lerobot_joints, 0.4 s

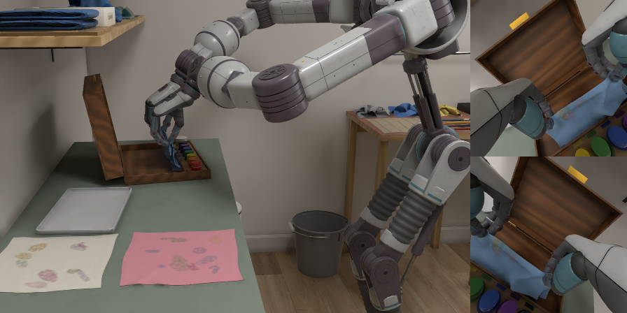R joints 109 53 -113 99 53 -40 56, 779 -255 106, 0 0 -100, 98 20 0, 0, tips 22 52 151, 29 71 154, 6 68 153. L joints 85 21 -81 96 30 -83 78, 752 -70 109, 1 1 -100, -100 -7 -1, 0, tips 22 -53 150, 29 -71 153, 6 -67 152. Torso joints 497. Base. Camera 712 1601 553, -10 -95 -29, -99 11 0
{"right_j1.pos": 109.4, "right_j2.pos": 52.7, "right_j3.pos": -112.6, "right_j4.pos": 98.8, "right_j5.pos": 52.7, "right_j6.pos": -40.1, "right_j7.pos": 55.7, "right_grip.pos": 0, "right_thumb_x.pos": 22.2, "right_thumb_y.pos": 51.7, "right_thumb_z.pos": 151.4, "right_index_x.pos": 28.9, "right_index_y.pos": 70.6, "right_index_z.pos": 153.7, "right_middle_x.pos": 6.0, "right_middle_y.pos": 67.5, "right_middle_z.pos": 152.6, "left_j1.pos": 85.3, "left_j2.pos": 21.5, "left_j3.pos": -81.4, "left_j4.pos": 96.2, "left_j5.pos": 29.6, "left_j6.pos": -83.2, "left_j7.pos": 78.4, "left_grip.pos": 0, "left_thumb_x.pos": 21.7, "left_thumb_y.pos": -52.6, "left_thumb_z.pos": 150.4, "left_index_x.pos": 29.0, "left_index_y.pos": -70.5, "left_index_z.pos": 153.4, "left_middle_x.pos": 6.3, "left_middle_y.pos": -67.2, "left_middle_z.pos": 152.1, "t1.pos": 497.4, "forward.pos": 0.0, "left.pos": 0.0, "turn_left.pos": 0.0}

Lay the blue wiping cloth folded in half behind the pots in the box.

{"right_j1.pos": 107.5, "right_j2.pos": 50.2, "right_j3.pos": -112.2, "right_j4.pos": 94.3, "right_j5.pos": 53.1, "right_j6.pos": -38.2, "right_j7.pos": 54.8, "right_grip.pos": 0, "right_thumb_x.pos": 24.4, "right_thumb_y.pos": 70.3, "right_thumb_z.pos": 144.1, "right_index_x.pos": 28.8, "right_index_y.pos": 55.3, "right_index_z.pos": 147.6, "right_middle_x.pos": 6.3, "right_middle_y.pos": 63.4, "right_middle_z.pos": 150.8, "left_j1.pos": 84.5, "left_j2.pos": 20.8, "left_j3.pos": -81.4, "left_j4.pos": 92.1, "left_j5.pos": 28.9, "left_j6.pos": -80.0, "left_j7.pos": 76.9, "left_grip.pos": 0, "left_thumb_x.pos": 24.1, "left_thumb_y.pos": -68.8, "left_thumb_z.pos": 143.9, "left_index_x.pos": 29.4, "left_index_y.pos": -58.0, "left_index_z.pos": 148.9, "left_middle_x.pos": 6.7, "left_middle_y.pos": -64.6, "left_middle_z.pos": 151.1, "t1.pos": 497.5, "forward.pos": 0.0, "left.pos": 0.0, "turn_left.pos": 0.0}
